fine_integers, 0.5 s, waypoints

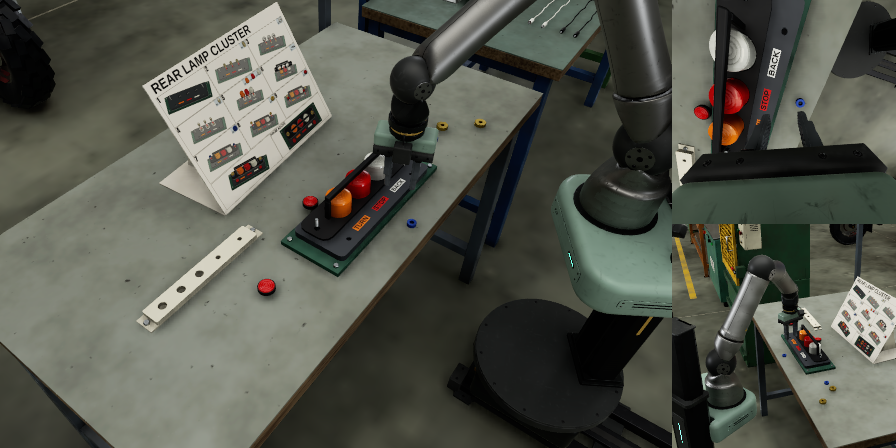R 492 40 107, 0 0 -100, -98 18 0, 38. Base. Camera 566 834 810, 5 -69 -73, -100 -7 1
49203,3999,10678,20097,-24129,31,3842,0,0,0

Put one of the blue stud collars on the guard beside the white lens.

45976,5823,3806,21788,-22583,-47,3842,-43,26,-2
